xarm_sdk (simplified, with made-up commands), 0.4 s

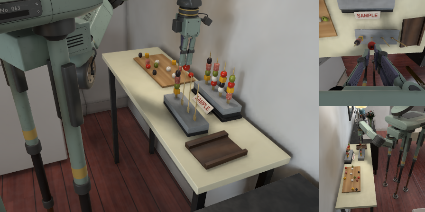R 527 -210 225, 0 0 -100, -51 -86 0, 12. Base. Camera -249 -710 598, 67 52 -53, 63 -78 4
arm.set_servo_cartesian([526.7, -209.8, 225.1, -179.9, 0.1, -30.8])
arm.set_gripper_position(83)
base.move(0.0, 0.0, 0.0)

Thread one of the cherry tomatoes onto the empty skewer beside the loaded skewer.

arm.set_servo_cartesian([528.5, -210.7, 223.1, -180.0, 0.0, -30.8])
arm.set_gripper_position(58)
